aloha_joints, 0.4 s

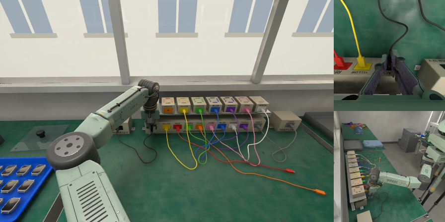R joints -60 96 87 75 -91 -87 -31, 823 248 62, 14 4 -99, -29 96 0, 9. Torso joints 596. Base. Camera 242 22 567, 82 21 -54, 25 -97 0
[-1.054, 1.677, 1.524, 1.301, -1.586, -1.521, -0.545, 0.08, 0.596, 0.000, 0.000, 0.000]

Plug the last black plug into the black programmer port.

[-1.028, 1.672, 1.525, 1.254, -1.577, -1.512, -0.523, 0.00, 0.596, 0.000, 0.000, 0.000]
